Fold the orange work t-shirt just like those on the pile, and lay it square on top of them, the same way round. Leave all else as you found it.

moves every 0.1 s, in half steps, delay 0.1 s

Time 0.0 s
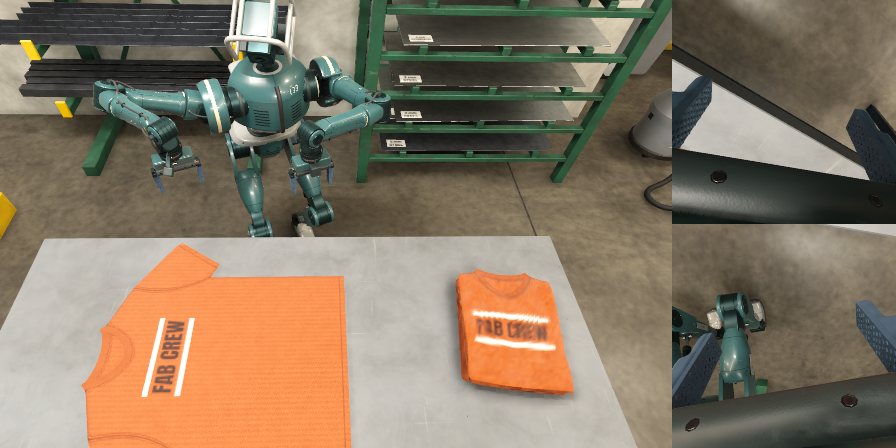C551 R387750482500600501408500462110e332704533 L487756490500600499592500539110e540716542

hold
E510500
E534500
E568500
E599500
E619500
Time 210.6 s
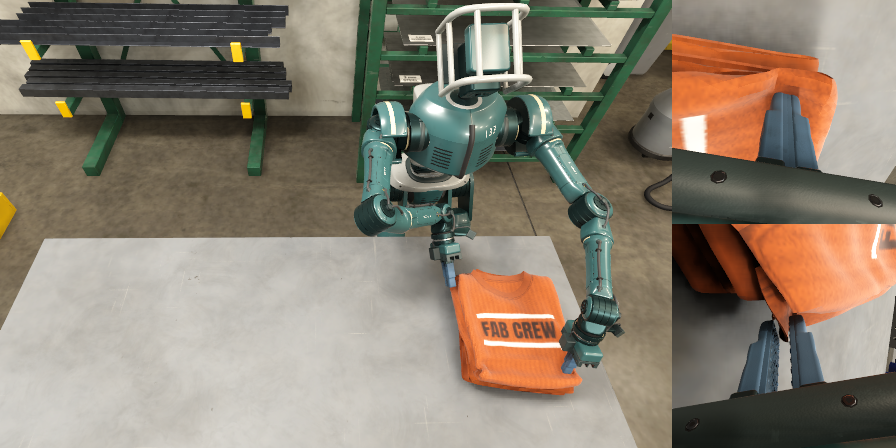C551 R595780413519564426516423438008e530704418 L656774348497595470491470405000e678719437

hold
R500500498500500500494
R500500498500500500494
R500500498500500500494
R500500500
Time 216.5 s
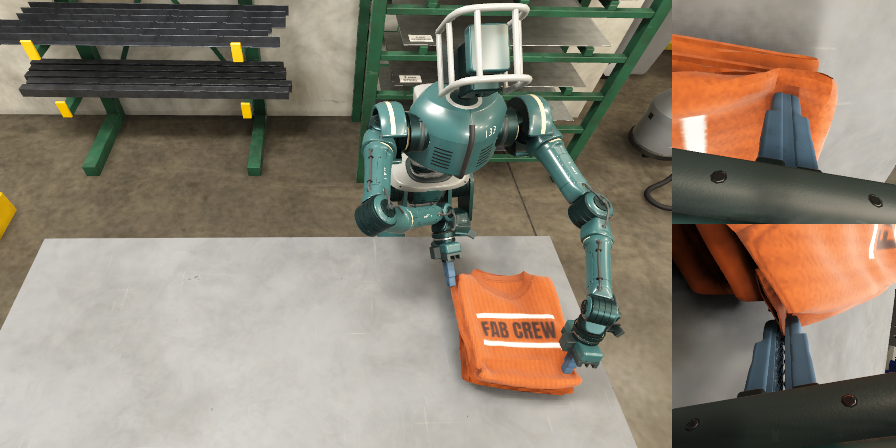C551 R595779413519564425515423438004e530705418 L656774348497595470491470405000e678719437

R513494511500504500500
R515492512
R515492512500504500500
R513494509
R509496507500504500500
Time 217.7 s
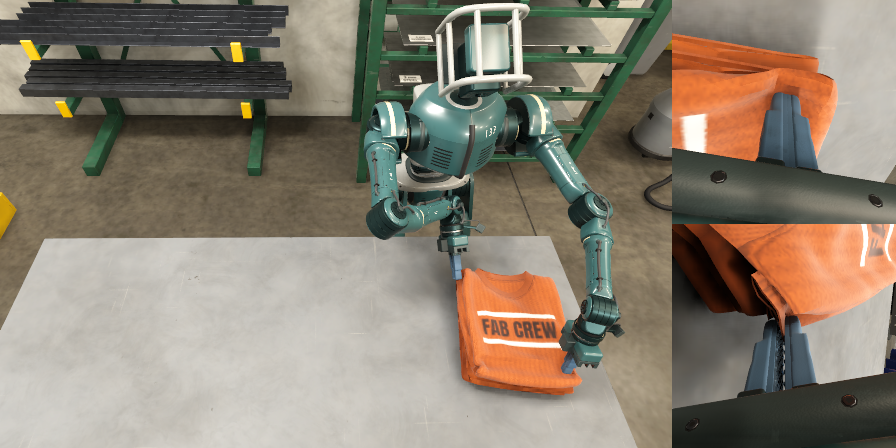C551 R600776417514564425512423437004e537707418 L656774348497595470491470405000e678719437

R503488494502500500520 L502502500
R498484516506500501500 L502488500
R492482537510500503505e502488500 L502472502e508480499
R487478547510500503500e502486500 L500452502e508482501
R481474544512502503510e494486501 L502442504500502500514e510472497
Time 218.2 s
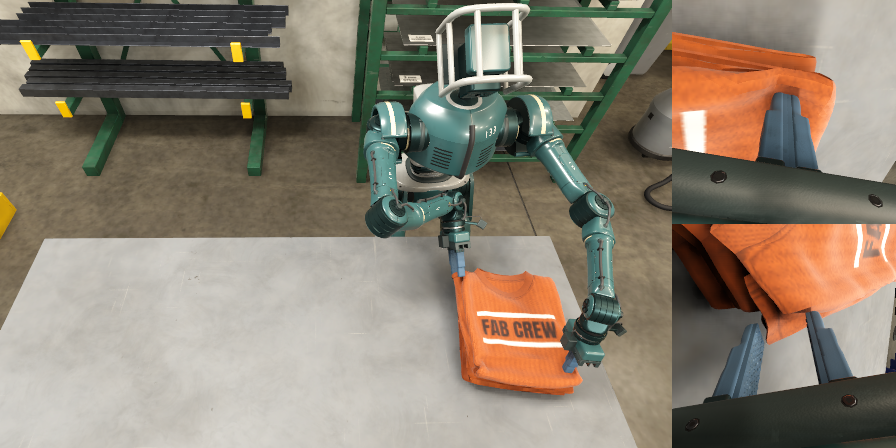C551 R600773419514566427512425435036e537704418 L656772348497596471491470405000e679717437

R469470523518504502500e461476504 L507446511502500498500e518468502
R458466497524506503511 L510450515502500498525
R448464480526508503500 L515452524504500500500
R441464473524508503510 L523452533504500500521
R441462471522506502500 L530452540504500500500
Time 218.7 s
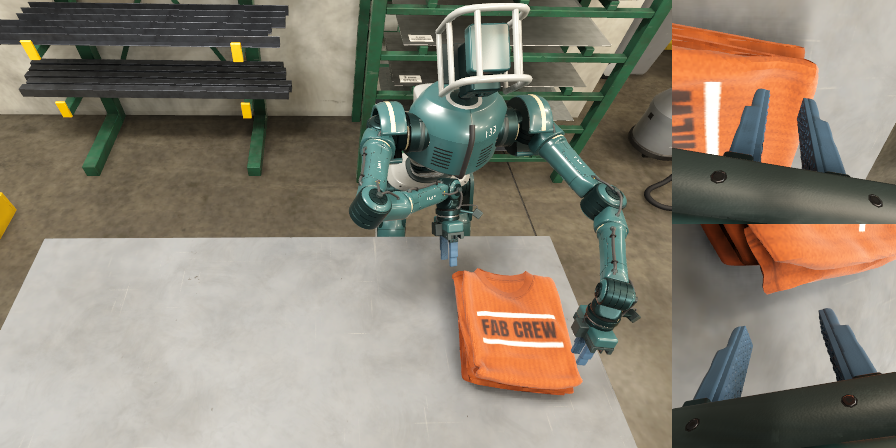C551 R590764423509579440512439422055e523697420 L658757351497596472491472404027e685711438

R443462468520506502509 L533452546504500500519
R442462461518506500500 L537452550504500498500
R439460455516506500510 L538454555504500498519
R437460453516506500500 L540458555
R439460451516506502510 L540460553504500500519
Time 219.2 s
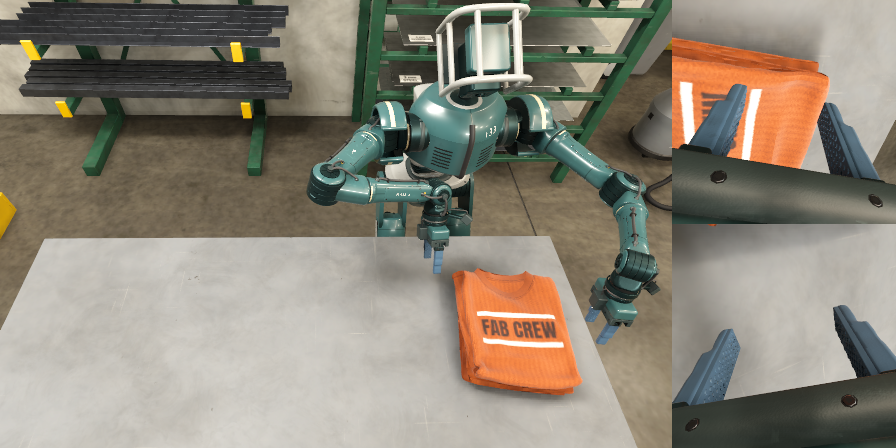C551 R573754413505589455508455411082e497689432 L667744364498597475491475404063e698706446

R443462453516506502500 L539464551
R445466456516506502510e468490533 L535468546504500500519e536482534
R452472461516506502500 L530472541504500500500
R461476468516506502510 L524478535506500499519
R470484477516508502500 L519486524
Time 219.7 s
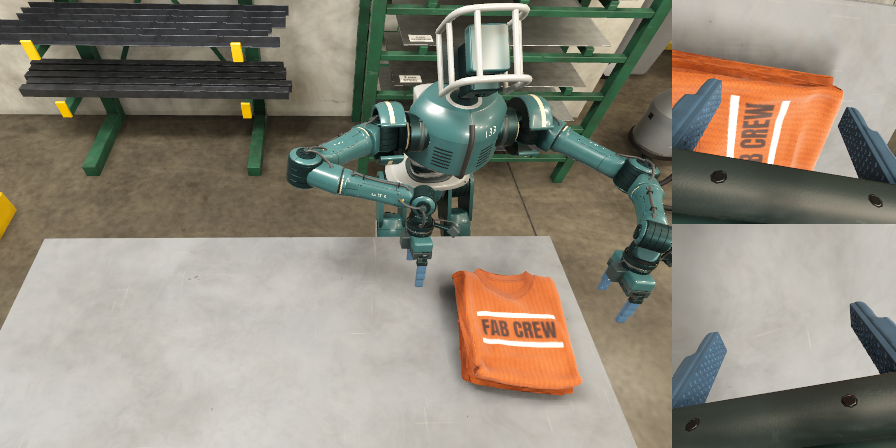C551 R558745401502595469503469405101e485687442 L677735377498597477491477403096e709703455

R481490486516508502500 L512492515
R490496495510504501500 L505496507502500500500
L502498502
hold
hold
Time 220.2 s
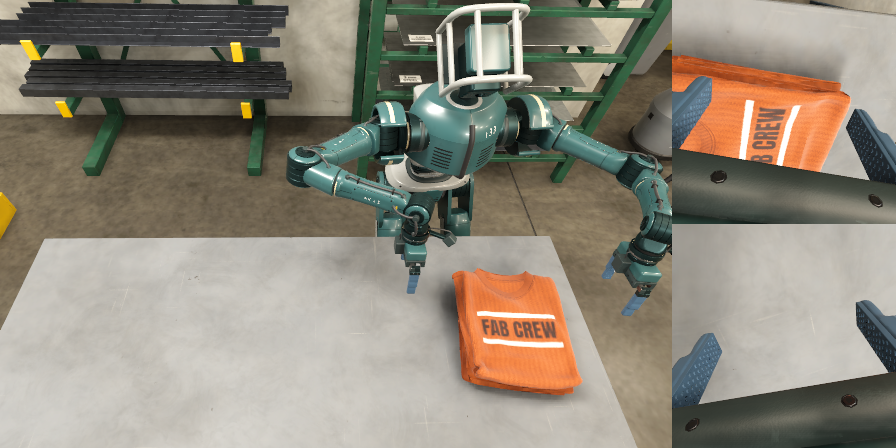C551 R553742398500598480499480402110e485687442 L680733381498598480491480403110e711702457

hold
hold
hold
hold
hold
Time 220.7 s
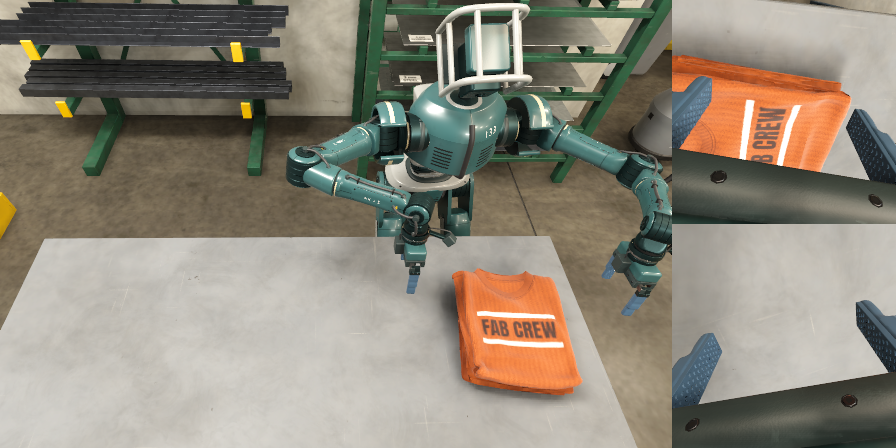C551 R553742398500598479499479402110e485687442 L680733381498598480491480403110e711702457

hold
hold
hold
hold
hold
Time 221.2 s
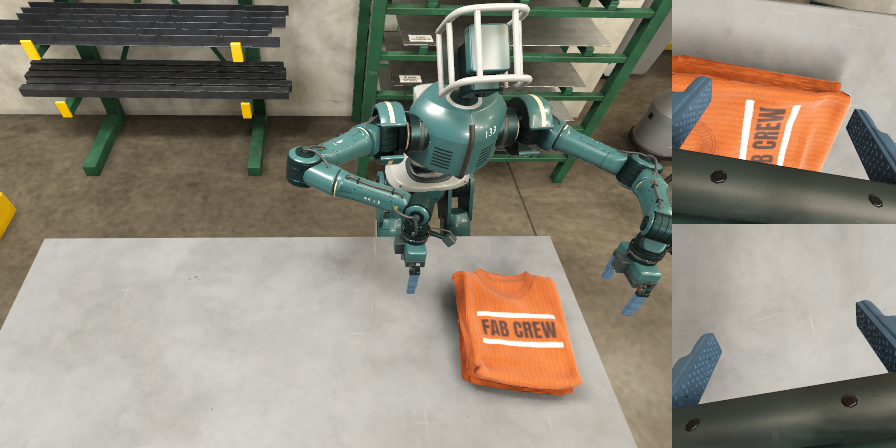C551 R553742398500598479499479402110e485687442 L680733381498598480491480403110e711702457

done
